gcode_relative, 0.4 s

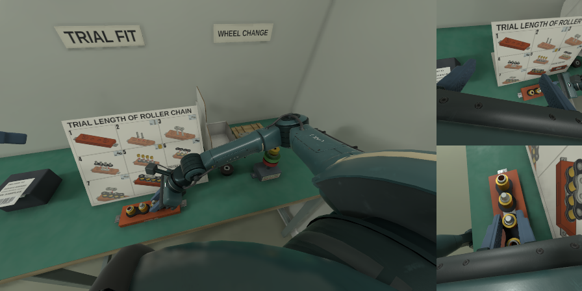R 403 36 44, 18 67 -72, 97 -26 1, 25. L 512 244 333, 56 -43 -71, -61 -80 1, 110. Base. Head -29 42. Camera 103 -40 510, 65 -35 -67, -48 -88 0

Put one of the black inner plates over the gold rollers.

T1 G91 G1 X0.0 Y0.1 Z9.0 A0.2 B-0.1 C0.0 S35.9
T2 G91 G1 X-2.6 Y1.4 Z-7.1 A0.0 B0.0 C0.0 S99.0
